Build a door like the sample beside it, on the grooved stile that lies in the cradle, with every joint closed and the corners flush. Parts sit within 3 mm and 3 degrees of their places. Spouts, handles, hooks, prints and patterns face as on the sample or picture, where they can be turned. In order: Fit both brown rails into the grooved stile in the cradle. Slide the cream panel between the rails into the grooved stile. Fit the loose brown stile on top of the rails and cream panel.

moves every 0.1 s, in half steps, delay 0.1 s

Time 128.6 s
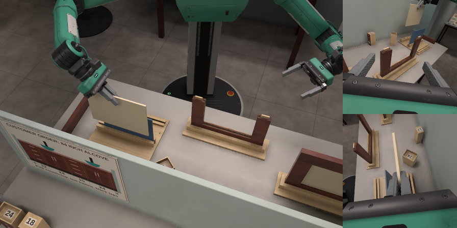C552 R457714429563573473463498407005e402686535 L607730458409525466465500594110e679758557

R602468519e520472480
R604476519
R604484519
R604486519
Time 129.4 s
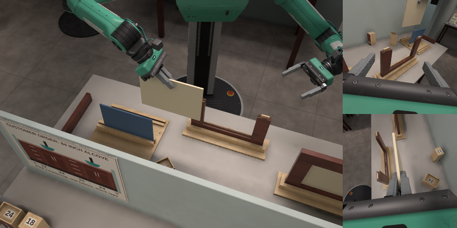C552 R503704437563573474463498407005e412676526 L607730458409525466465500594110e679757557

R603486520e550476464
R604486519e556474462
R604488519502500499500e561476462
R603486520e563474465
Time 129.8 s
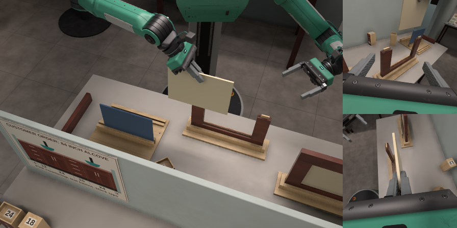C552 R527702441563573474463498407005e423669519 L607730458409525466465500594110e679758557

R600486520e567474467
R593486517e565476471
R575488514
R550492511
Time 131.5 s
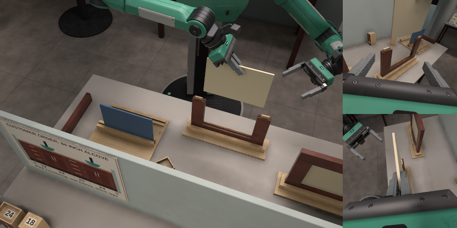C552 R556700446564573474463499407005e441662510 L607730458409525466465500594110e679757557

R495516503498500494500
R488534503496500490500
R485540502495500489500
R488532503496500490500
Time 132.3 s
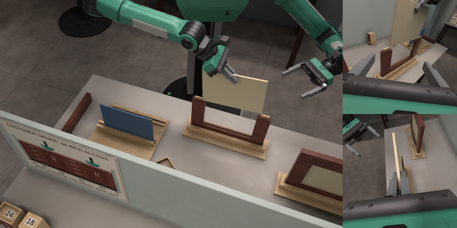C552 R554711446569567472463499407005e435670510 L607730458409525466465500594110e679757557

R508510497503500508500
R508508497503500508500
hold
hold
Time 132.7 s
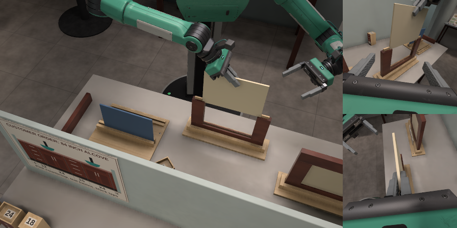C552 R555714445565571474463499407005e439669509 L607730458409525466465500594110e679757557

R498496504
hold
hold
hold
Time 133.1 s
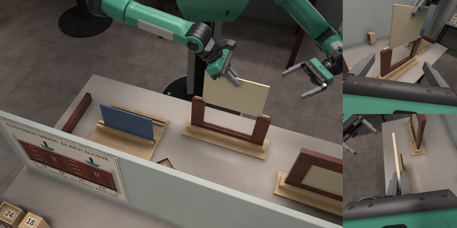C552 R556714445565572474463499407005e440668509 L607730458409525466465500594110e679757557

hold
R499496503
hold
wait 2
R497520502
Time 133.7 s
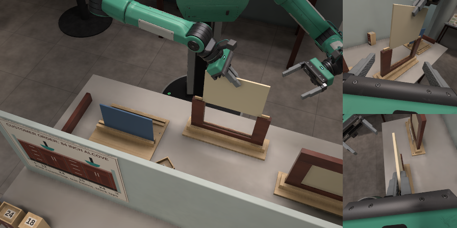C552 R556713445564572474463499407005e440668508 L607730458409525466465500594110e679757557

R497544502e503516493
R498560501
R498564501
R497568502500502500500
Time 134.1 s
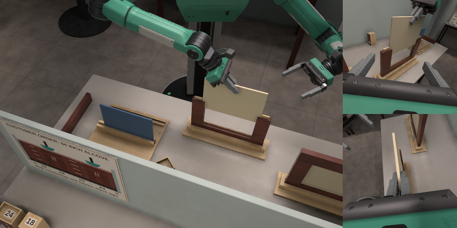C552 R556724445565572474463499407005e440671508 L607730458409525466465500594110e679758557

R497568502
R498568504
R498562504
R497552502
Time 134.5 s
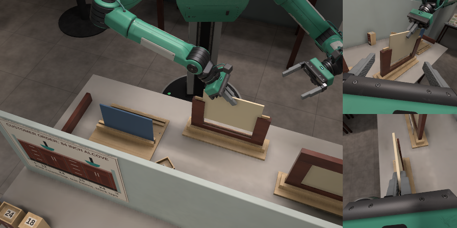C552 R556740445564572473463499407005e441678505 L607730458409525466465500594110e679758557

R497536502
R497524502
R498518504
R499516503
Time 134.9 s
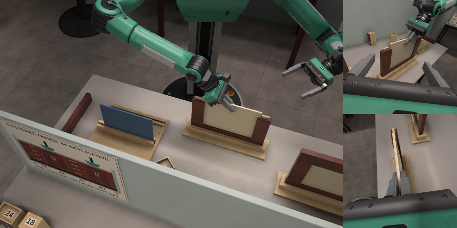C552 R556748445565572474463499407005e441682504 L607730458409525466465500594110e679758557

R498516501
R498508501
hold
hold
R498498501500500500516
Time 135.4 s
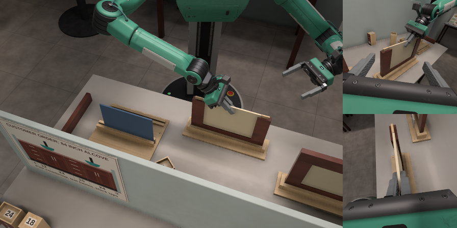C552 R556751445565572474463499407005e442684504 L607730458409525466465500594110e679758557

hold
R498496501
R498490504e498498501
R490470506e490488506
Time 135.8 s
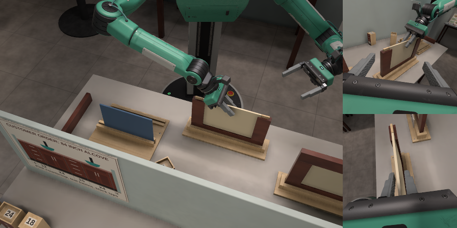C552 R556751445565572474463500407021e442684504 L607730458409525466465500594110e679758557

R482448509e484474512
R465430512499504498500
R446426515500510500535
R422448519500518500500
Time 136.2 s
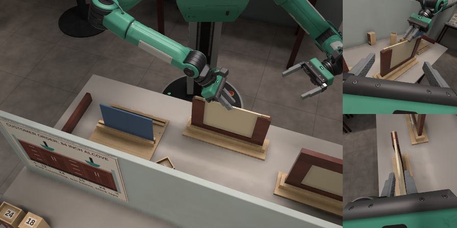C552 R552741446564571473462499408021e437678507 L607730458409525466465500594110e679758557

R402478517500524500500
R394496515500528500500e435474555
R394502515500530500500e441476556
R395504517500530500500e442484558
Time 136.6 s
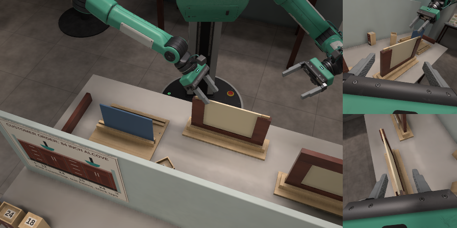C552 R531734449559571462446499416056e423669519 L607730458409525466465500594110e679758557

R395504517501530502500e443494560
R392504516501530502500e444502561
R392504516500530500500
R392504516500530500500e436538567
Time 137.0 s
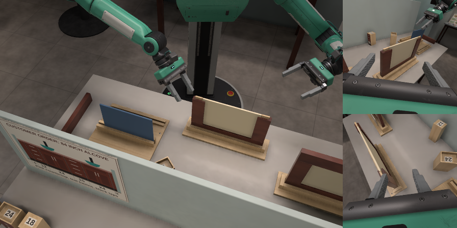C552 R508735452548572449428499431056e409667533 L607730458409525466465500594110e679758557

R392506516501530502500
R392506516501530502500
R390504517500530500500
R391502519500530500500e463530568
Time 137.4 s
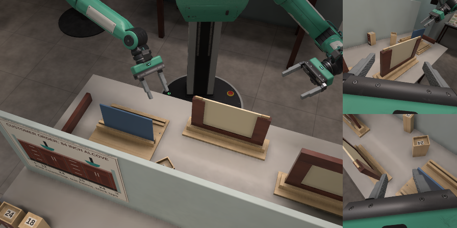C552 R483736455535572440414499449056e395676549 L607730458409525466465500594110e679758557

R390502517501530502500e464534570
R393504518501530502500e471544563
R391506519500532500500e473544566
R391506519500530500500e482530561
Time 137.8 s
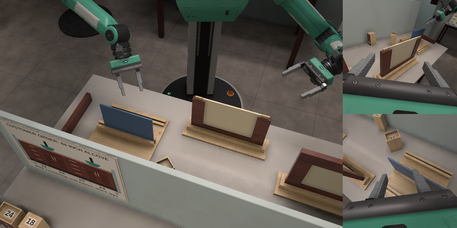C552 R459737459520572433404499471056e387684565 L607730458409525466465500594110e679758557

R391510519500530500500
R394518520500530500500
R399528519501528502500
R400538518501528502500
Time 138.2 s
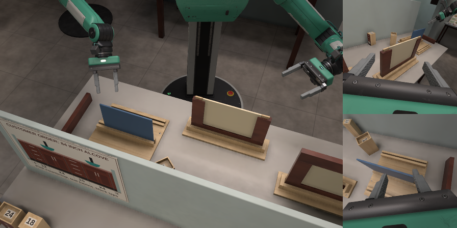C552 R435740462505572431400500493056e383692580 L607730458409525466465500594110e679758557

R406548517500526500500
R412558518500524500500
R418566516500524500500
R426574514501522502500
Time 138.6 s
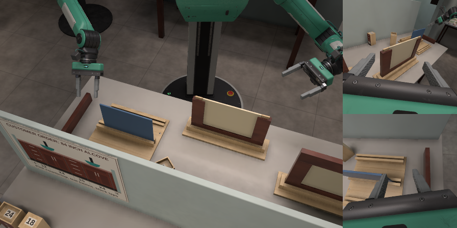C552 R414751466491572431401500513056e382698589 L607730458409525466465500594110e679758557

R435578513499518503500
R442580513498516501500
R449578513500514500500
R461562510500510500500
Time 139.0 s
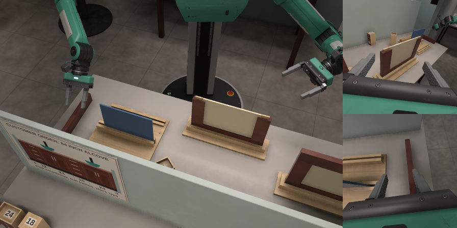C552 R398769468480572433404499527056e381699589 L607730458409525466465500594110e679758557

R474540507500508500500
R487520506
hold
hold
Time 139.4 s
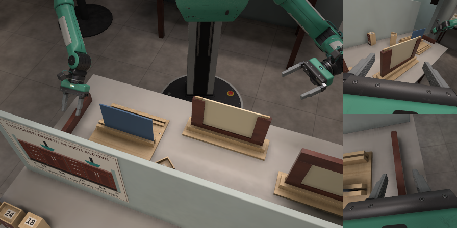C552 R392779469477572435406499533056e382700587 L607730458409525466465500594110e679758557

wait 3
R503498501
hold
R503498501
hold
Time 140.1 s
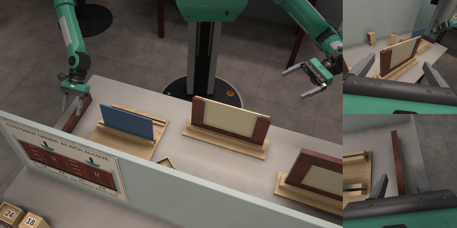C552 R392779469477572435406499533056e382700587 L607730458409525466465500594110e679758557

hold
hold
R497512492
R495528482
R492542472e505508452 Le499500498
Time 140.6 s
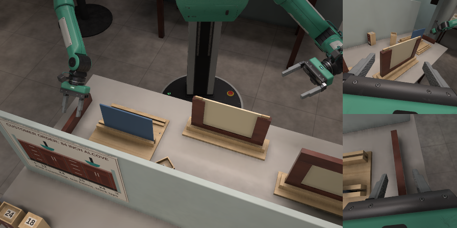C552 R391782468477572435406499533056e382700585 L607730458409525466465501594110e679758557

R490546469498500501474e507512448
R492540477
R494524483
R497512492
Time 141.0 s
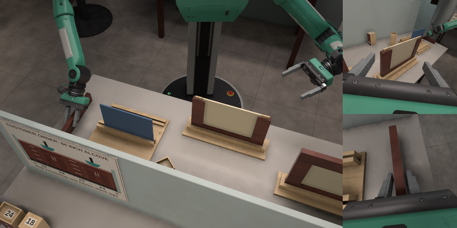C552 R390791461477572435406499533030e383701575 L607730458409525466465500594110e679758557

hold
hold
R501496502500500500469
hold
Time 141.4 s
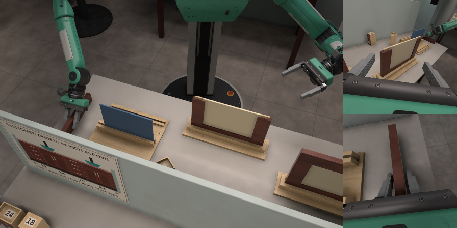C552 R389792461476572434406499533029e384702573 L607730458409525466465500594110e679758557

R501498502
hold
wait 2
R505474511
R510448520500498500500
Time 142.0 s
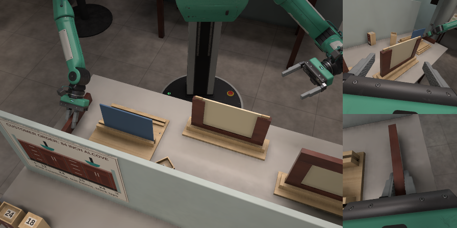C552 R390792461477572435406499533019e384702573 L607730458409525466465500594110e679758557

R514424529500488500500
R518410536500478500500
R522400538500472500500
R525400539500466500500
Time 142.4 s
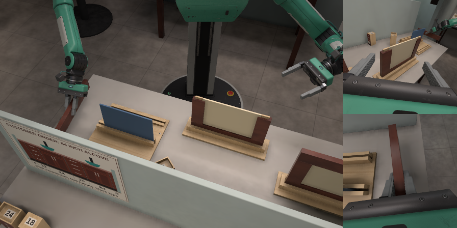C552 R393775467484572433403499522019e382700587 L607730458409525466465500594110e679758557

R530402536500464500500
R536406531498464501500
R553414524498464501500
R571424515500464500500
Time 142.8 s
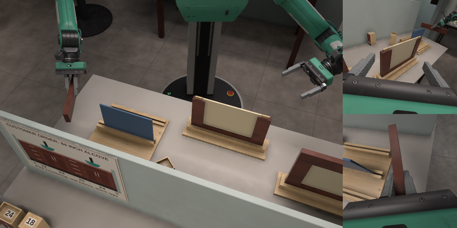C552 R400754475502572430400499496019e382701603 L607730458409525466465500594110e679758557

R589436503500466500500
R598448495500470500500
R603462487500472500500
R605472483500474500500
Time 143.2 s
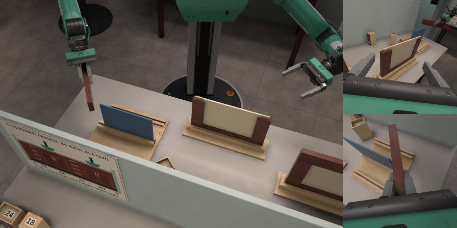C552 R419742475519572433404499472019e382701603 L607730458409525466465500594110e679758557

R607478482500478500500
R604482482500480500500
R605486479500480500500e504476424 Le499498498
R605488476500480500500
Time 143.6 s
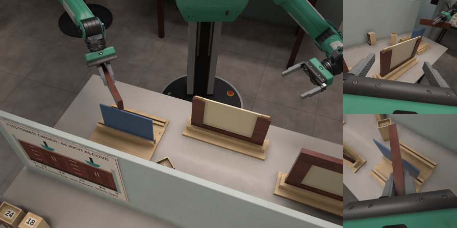C552 R442738470530572438410499456019e381698590 L607730458409525466465500594110e679758557

R604486477499482498500
R603490480499482498500
R602490478500482500500
R602488478500482500500e530474408
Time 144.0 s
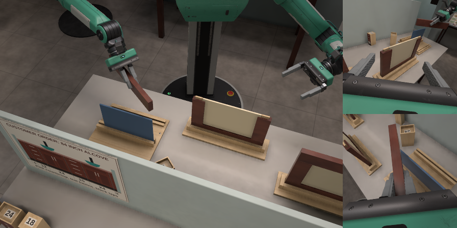C552 R466736465539572442418499443019e384693572 L607730458409525466465500594110e679757557

R604488477500480500500e533468410
R602488478500480500500
R600490479500482500500
R603488480499482498500
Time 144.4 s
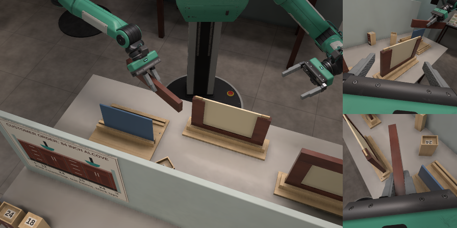C552 R489734460546573449427499432019e392687552 L607730458409525466465500594110e679758557

R602488478499482498500e555480415
R602488478500482500500
R600488479498482501500
R601490481498482501500
